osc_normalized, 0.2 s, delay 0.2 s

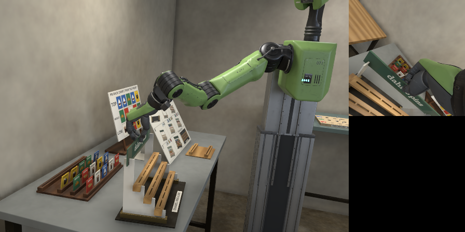R 444 -643 232, -23 3 -97, -4 -100 -2, 0, tips 16 41 124, 21 54 125, 5 54 124, -13 58 122. Base. Camera 1413 -461 552, -97 -7 -23, -8 99 7

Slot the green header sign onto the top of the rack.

[0.009, -0.004, -0.006, 0.001, 0.000, 0.006, 1.00, 0.000, 0.000, 0.000, 0.000, 0.000, 0.000, 0.000, 0.000, 0.000, 0.000, 0.000, 0.000, 0.000, 0.000, 0.000]
